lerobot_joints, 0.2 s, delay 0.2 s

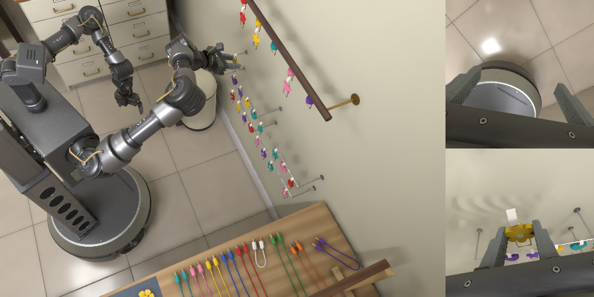R joints 123 21 -117 91 -74 -32 -2, 732 -268 1002, 82 -33 -47, -38 -93 0, 37. L joints 92 12 -129 111 -52 -11 -152, 420 131 577, 0 0 -100, 39 -92 0, 110. Torso joints 527. Base. Camera -29 -882 2085, 36 30 -88, 70 -71 4
{"right_j1.pos": 123.2, "right_j2.pos": 20.9, "right_j3.pos": -117.1, "right_j4.pos": 90.6, "right_j5.pos": -73.7, "right_j6.pos": -31.5, "right_j7.pos": -1.7, "right_grip.pos": 34, "left_j1.pos": 92.1, "left_j2.pos": 11.6, "left_j3.pos": -129.5, "left_j4.pos": 110.7, "left_j5.pos": -52.2, "left_j6.pos": -10.8, "left_j7.pos": -152.4, "left_grip.pos": 100, "t1.pos": 527.5, "forward.pos": 0.0, "left.pos": 0.0, "turn_left.pos": 0.0}

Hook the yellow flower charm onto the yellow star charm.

{"right_j1.pos": 132.5, "right_j2.pos": 25.9, "right_j3.pos": -119.7, "right_j4.pos": 90.0, "right_j5.pos": -71.2, "right_j6.pos": -23.8, "right_j7.pos": -9.7, "right_grip.pos": 33, "left_j1.pos": 92.1, "left_j2.pos": 11.6, "left_j3.pos": -129.5, "left_j4.pos": 110.6, "left_j5.pos": -52.2, "left_j6.pos": -10.7, "left_j7.pos": -152.5, "left_grip.pos": 100, "t1.pos": 527.9, "forward.pos": 0.0, "left.pos": 0.0, "turn_left.pos": 0.0}
